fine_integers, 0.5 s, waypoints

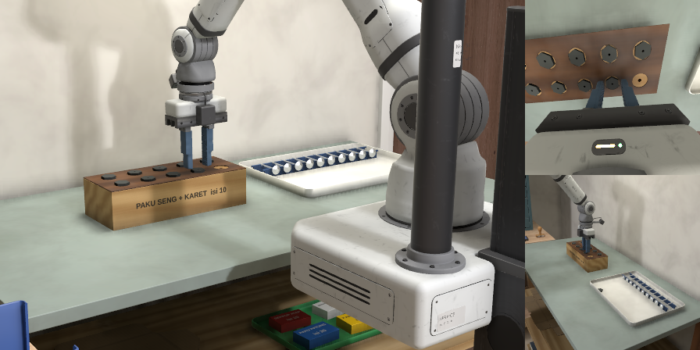R 589 93 95, 0 0 -100, -1 -100 0, 31. Base. Camera -813 948 506, 78 -56 -26, -58 -81 0
58927,9303,9466,31383,-166,-51,3119,0,0,0

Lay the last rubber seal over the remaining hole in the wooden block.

56641,64,11726,31351,-1708,-20,3119,17,0,0
